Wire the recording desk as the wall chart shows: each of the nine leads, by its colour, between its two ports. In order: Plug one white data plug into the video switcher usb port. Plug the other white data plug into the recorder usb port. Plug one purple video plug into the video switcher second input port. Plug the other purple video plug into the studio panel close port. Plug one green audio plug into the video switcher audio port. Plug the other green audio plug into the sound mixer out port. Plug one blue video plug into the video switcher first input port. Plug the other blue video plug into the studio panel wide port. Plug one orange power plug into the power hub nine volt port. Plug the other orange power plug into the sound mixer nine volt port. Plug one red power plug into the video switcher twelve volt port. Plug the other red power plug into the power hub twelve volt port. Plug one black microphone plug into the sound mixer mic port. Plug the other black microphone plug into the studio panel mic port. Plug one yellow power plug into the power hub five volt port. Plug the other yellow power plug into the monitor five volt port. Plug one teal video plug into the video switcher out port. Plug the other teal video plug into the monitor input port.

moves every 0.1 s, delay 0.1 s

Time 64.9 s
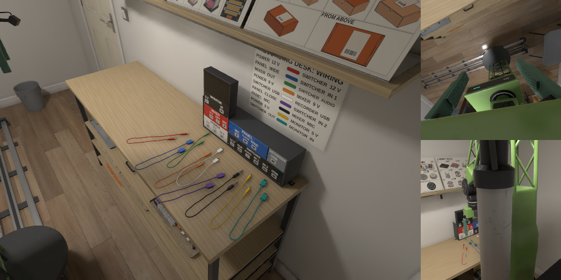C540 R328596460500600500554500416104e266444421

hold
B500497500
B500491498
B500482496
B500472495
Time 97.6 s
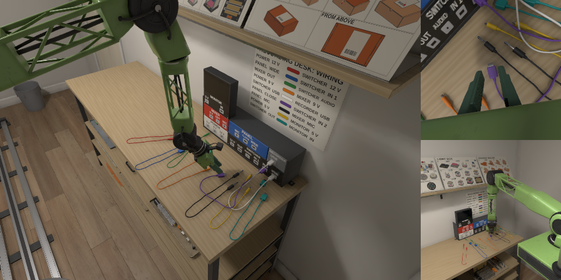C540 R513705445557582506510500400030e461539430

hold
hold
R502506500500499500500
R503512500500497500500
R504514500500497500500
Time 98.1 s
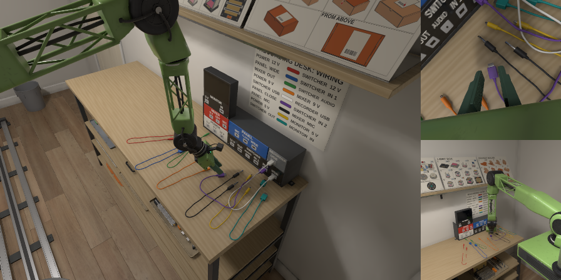C540 R514708445557582507512500401030e462542430

R503513500500497500500
R502511500
R501511500
R500508500
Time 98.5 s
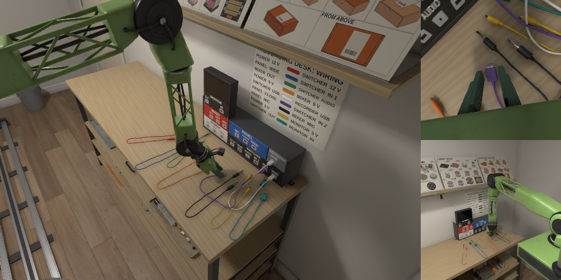C540 R515713445557582508515500401030e463547430

hold
R500500500
R500500500500500500470
hold
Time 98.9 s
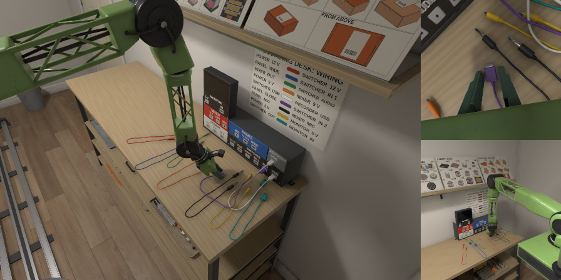C540 R515714445557582508515500401029e463548430

hold
R500500500
hold
hold
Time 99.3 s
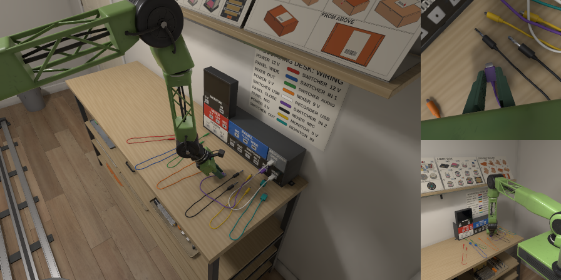C540 R515714445557582508515500401020e463548430

R500498501
R503487505500496500500
R508475510500492500500
R514472516500488500500
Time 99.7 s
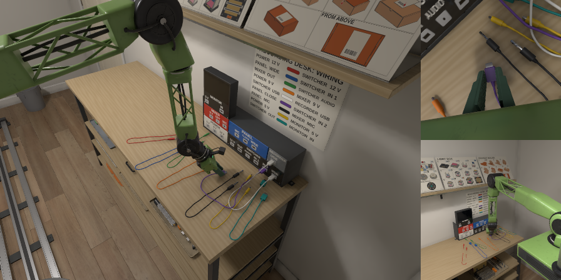C540 R517709447556582512521500402020e463543429

R518475523500484500500
R520477525501482500500
R520477526501481500500
R520478526501481500500
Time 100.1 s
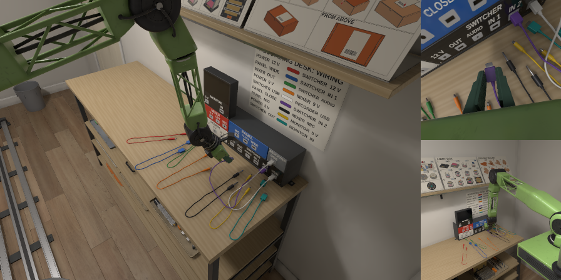C540 R525698458551582526546500411020e463535424

R520480526500483500500
R520483523500487500500
R519487520501491500500
R513494512501495500500
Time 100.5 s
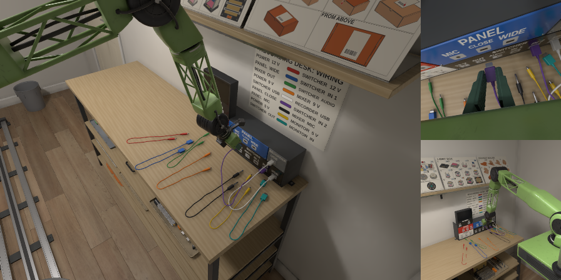C540 R533690468545582536563500422020e464533422

hold
hold
hold
R500500500
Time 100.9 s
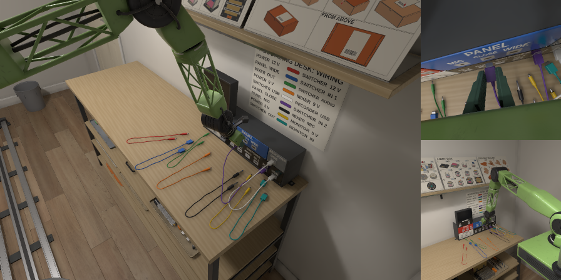C540 R535690469544582537564500423020e464533422

hold
R500499501
R499500501
R499500501
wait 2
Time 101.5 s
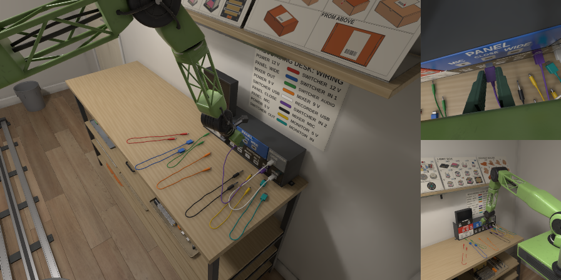C540 R534690470544582537564500423020e464533422

R503500501
R506501503
R507501504
R506500505
R505500505
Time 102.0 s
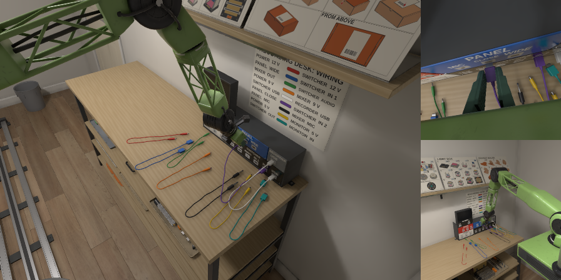C540 R536690471544582537564500423020e464535422

R506500505
R507499505
R508499506
hold
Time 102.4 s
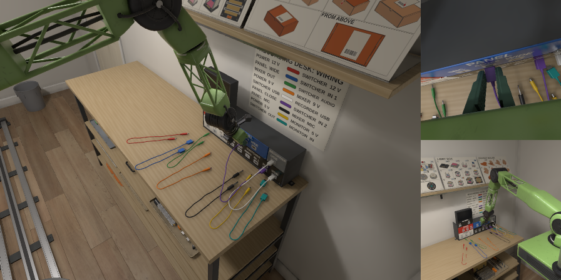C540 R538690472544582536564500423020e464536423

hold
R502500501
R499499499
hold
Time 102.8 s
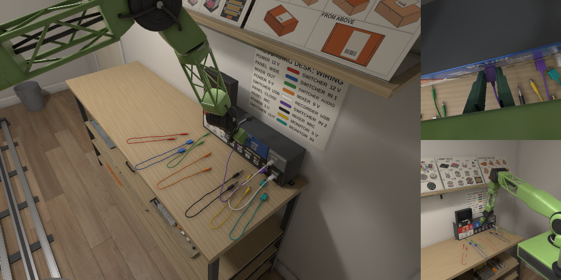C540 R538690472544582536564500423020e464536423

hold
R499499499500500500510
hold
hold
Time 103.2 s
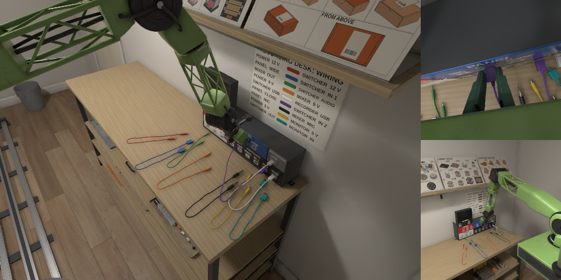C540 R538690472544582537564500423022e464535423

hold
R498499499
R492491497
R484483496
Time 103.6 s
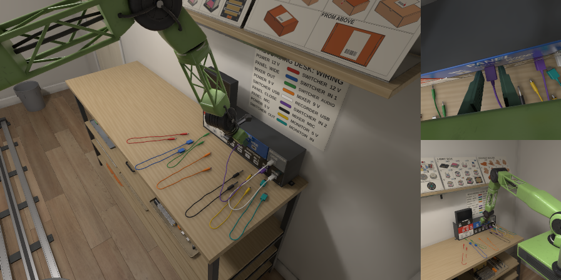C540 R537689472544582537564500423030e464533422

R472485501
R462494508500500500489
R459505516500499500500
R460513522500499499500
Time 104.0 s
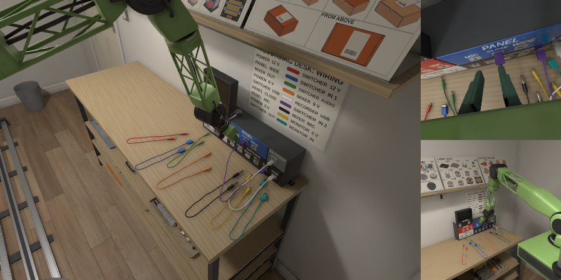C540 R524685473545581537564500423027e458526428

R461518524500499499500
R463519525
R464519526501499500500
R464521526501499500500
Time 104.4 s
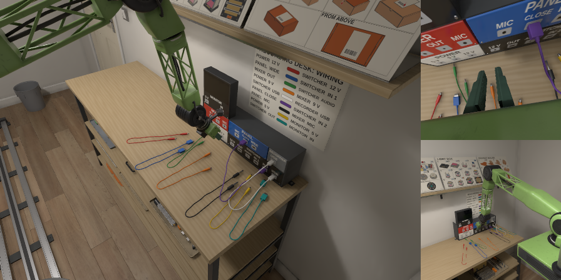C540 R509691482545581538565499424019e452530438

R465522526500499499500
R468520525500499499500
R476520520501499500500
R486519513
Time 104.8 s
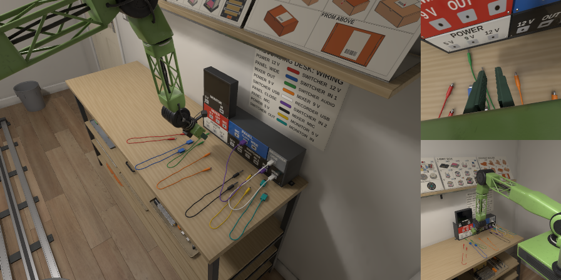C540 R491702495545580539566500425019e443539453

R495511506
hold
hold
hold
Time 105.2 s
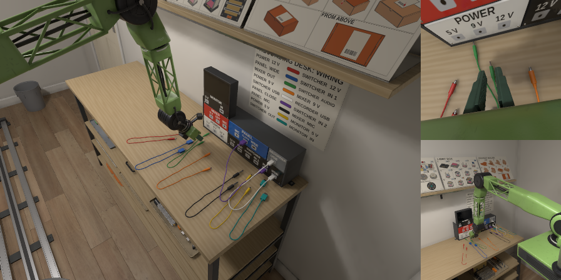C540 R489706497545580540566500425019e443542455

R501506502
R502511503500499500500
R503514503
R503513502
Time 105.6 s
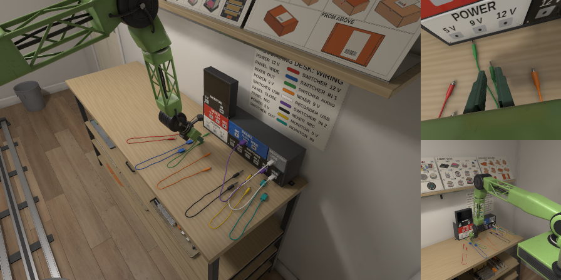C540 R490710498545580540567500426019e443546455

R501512501
R500511501
R500507500
R500503500
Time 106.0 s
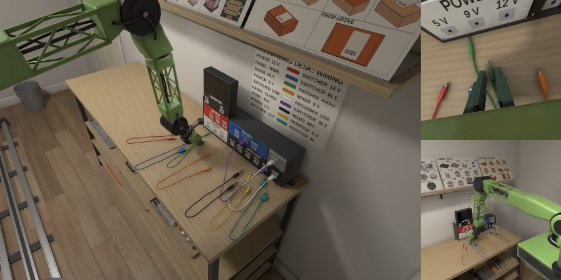C540 R490714499545580540567500426019e444550456

hold
R500500500500500500481
hold
hold
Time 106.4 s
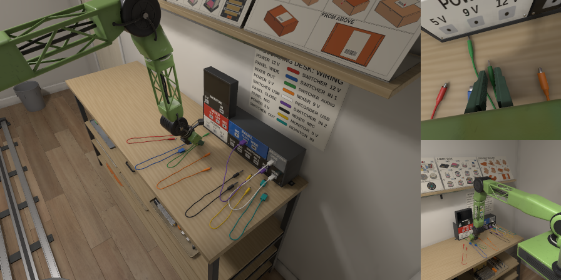C540 R490714499545580540567500426009e444551456

hold
hold
hold
R500498500
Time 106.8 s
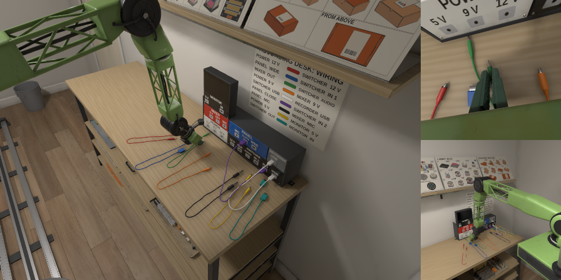C540 R490714499545580540567500426007e444551456

R501487497
R504474492
R508465484
R512462477
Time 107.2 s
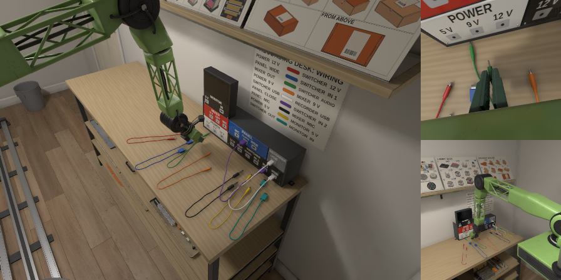C540 R492704495545580540567500426007e445541452

R515460472
R516460471500501500500
R518463469
R520467466
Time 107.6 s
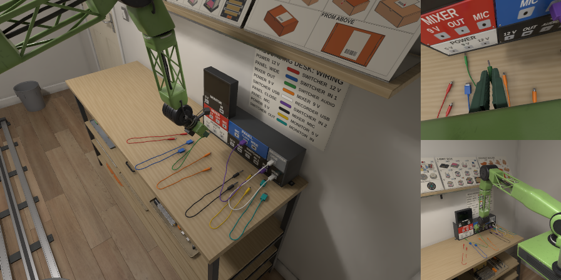C540 R500687482545580540566500425007e449524439

R523473464
R526479462500501500500
R530489461
R533498462
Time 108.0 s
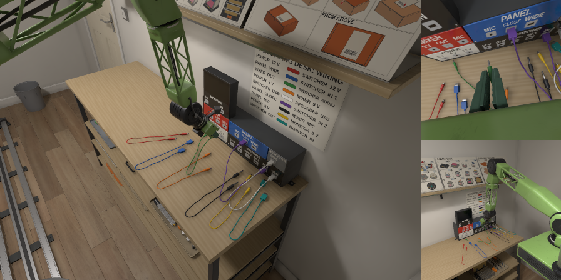C540 R511678465546580540566500424007e456516424

R535513470500501500500
R534526480
R530537494
R525543504500501499500
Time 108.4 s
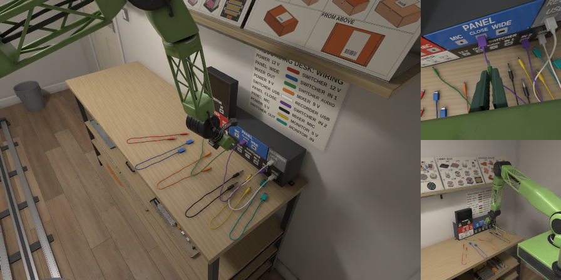C540 R525686456546580539565500424007e463523415

R520545512
R518542515
R517531515
R516520514
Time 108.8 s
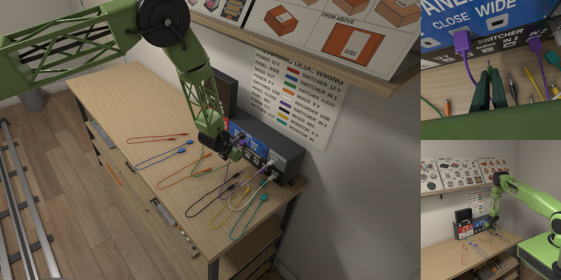C540 R535706462546580539565500424007e469547418

R509509509
R503502503
R500499500
hold
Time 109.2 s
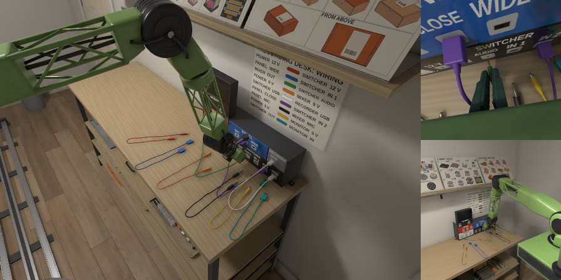C540 R537708464547579539564500424007e470550419

R500500500500501500500
R502500501500502500500
R504501503500502500500
R506501505
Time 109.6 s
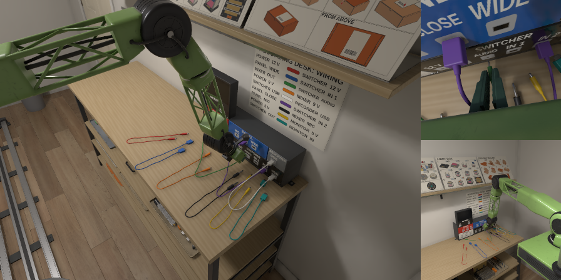C540 R538708465547580538563500422007e469551420

R508500506
R508500506
R508500506
R508500506
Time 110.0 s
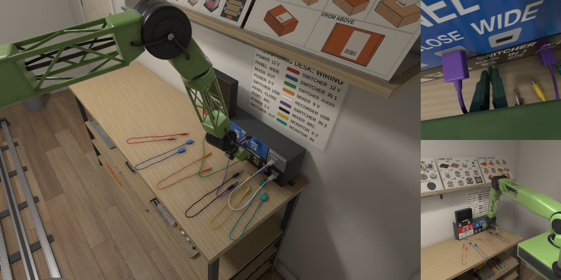C540 R541708467547580538563500422007e469552421

R508500506
R507500505
R504499503
R502499501
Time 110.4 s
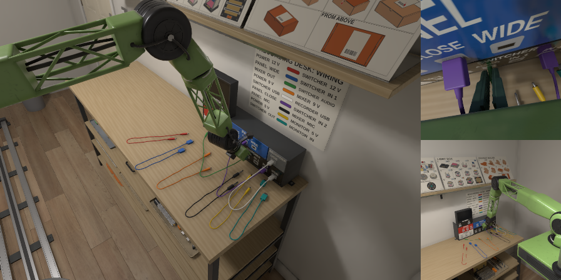C540 R542708468546580537563500422007e469553421

R499499499
hold
hold
R498499499500500500511
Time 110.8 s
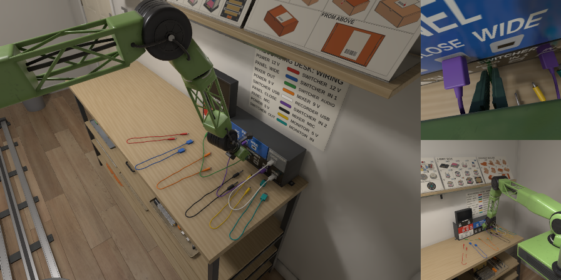C540 R542708468547579538563500422007e469553421

hold
hold
hold
R499499499
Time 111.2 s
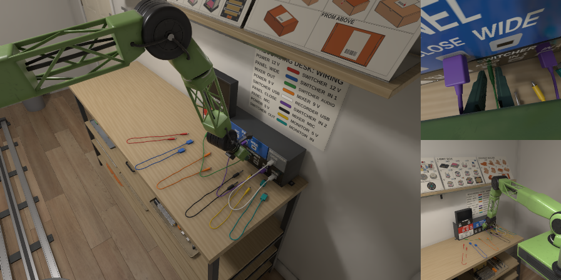C540 R541708467547579538563500422019e469552421

R492489494
R484480488
R475476481500498500500
R467478476499495501500
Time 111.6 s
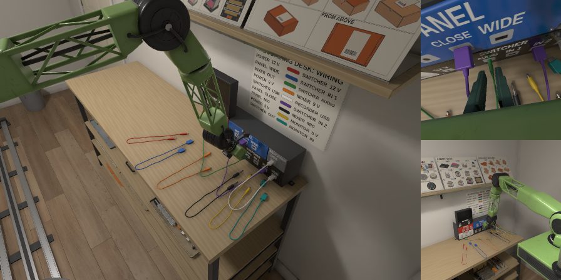C540 R535701462547579538564500423019e468542418

R460481475499492501500
R454483479500491501500
R451486492500491501500
R450489507499490501500
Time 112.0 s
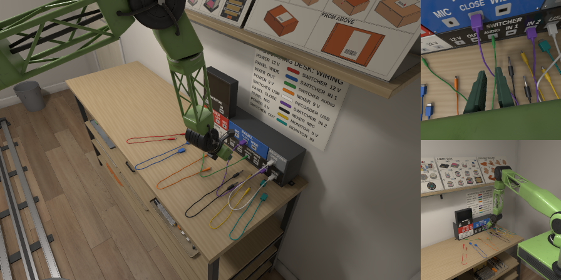C540 R515693453542580543572500431019e466529415

R454494524499489501500
R462498537500490501500
R470503546500490501500
R476507550499489500500
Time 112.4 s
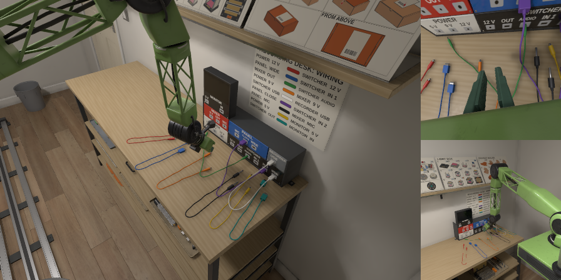C540 R498692468534581549582500443019e459527426

R485509551499489500500
R492510552500490501500
R498512553500490501500
R502514552500490501500
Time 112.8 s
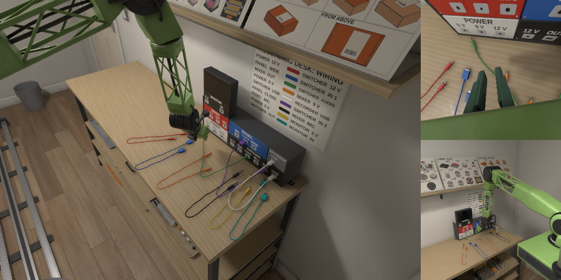C540 R493696491525581552590500457019e453533439

R504514551500491500500
R505515548500492500500
R506516539500493500500
R505516525500495500500
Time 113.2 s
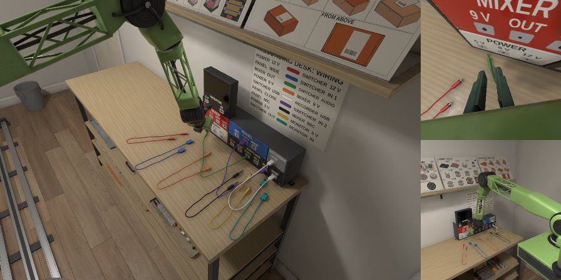C540 R495703512518582554595500469019e449545448

R503509512500497500500
R501503503
hold
hold
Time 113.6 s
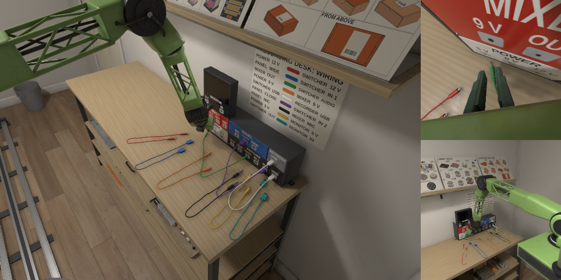C540 R496706515516582555596500472019e449548450

hold
R501505502500501500500
R501511503500502500500
R501514504500502500500
R501514503500502500500
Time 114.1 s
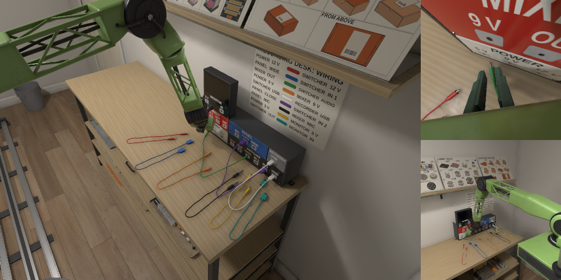C540 R496709516517582554595500470019e449552451

R500513501
R500511501
R500506500
R500504500
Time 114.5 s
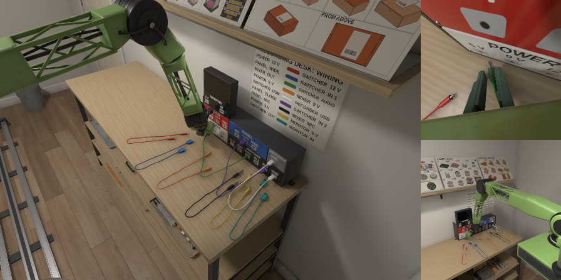C540 R496714517518582554595500469019e449557452

hold
hold
R500499500500500500481
hold
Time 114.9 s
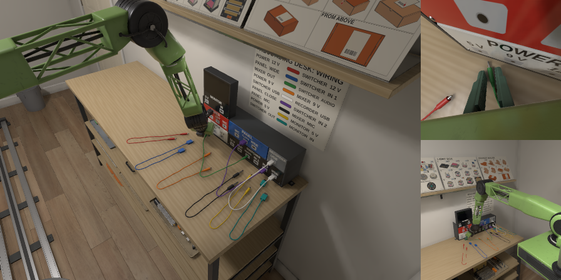C540 R496715517518582554595500469018e449557452

hold
hold
hold
hold
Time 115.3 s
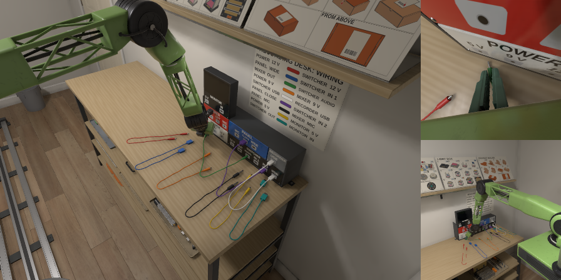C540 R496715517518582554595500469008e449557452

R500499499500501500500
R498489495500505500500
R496478492500509500500
R496474488500512500500
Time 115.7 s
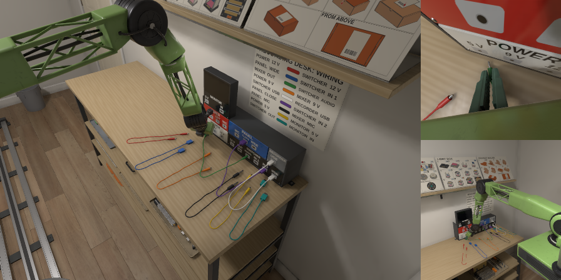C540 R496711515521582553593500464007e448551452

R497478486500515500500
R500479485500517500500
R502478484500517500500
R507477486500518500500
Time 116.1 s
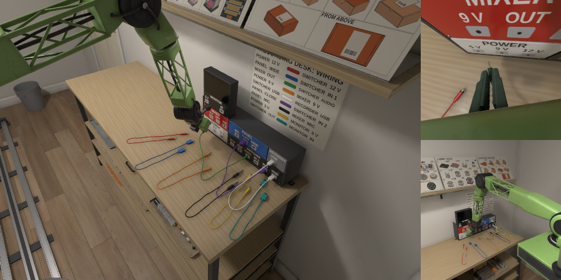C540 R495701509533582548582500443007e444539452

R512478488499518500500
R517481494499515500500
R520485500500511500500
R515491503
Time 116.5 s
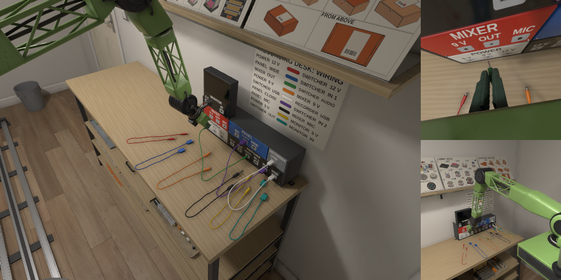C540 R501692505543582538566501425007e442532452

R506496502500502499500
hold
R500501500500500500500
hold
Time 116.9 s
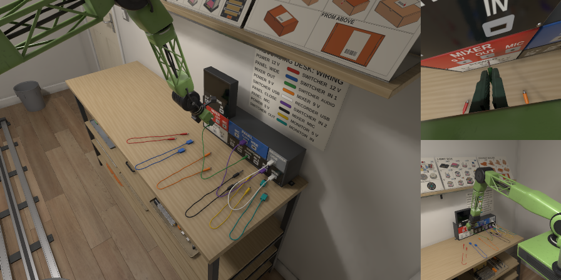C540 R504690506545582537563500423007e442532452

hold
R503499502
R506499504500501500500
R507499505
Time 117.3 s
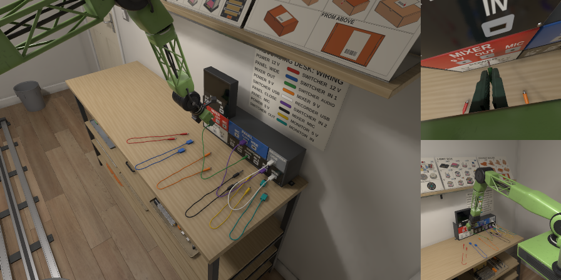C540 R504690506544582537564500423007e442532452

R507500506
R508500506
R509500506
R508500506
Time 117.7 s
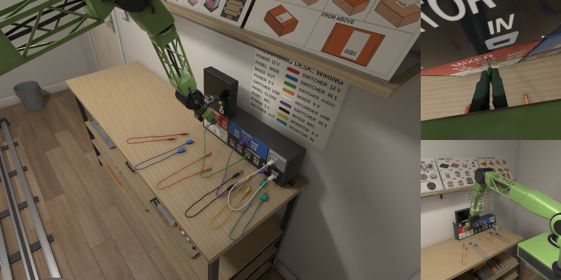C540 R507690508544582536563500422008e442534452

R508500506
R507500505
hold
R501499500
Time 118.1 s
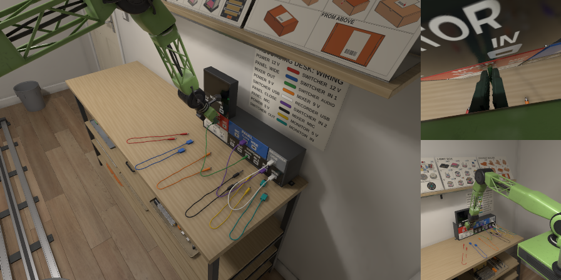C540 R508690509544583536563500422008e443535452

R499499498
R498499498
hold
hold
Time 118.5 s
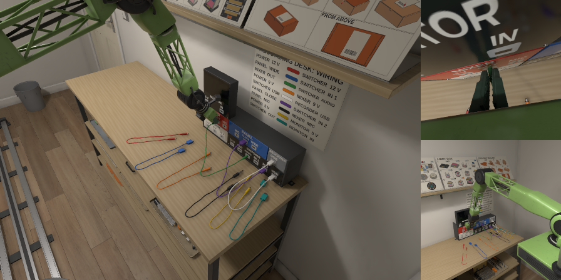C540 R508690509545581537563500422008e443534452

R498500498500500500510
hold
hold
hold
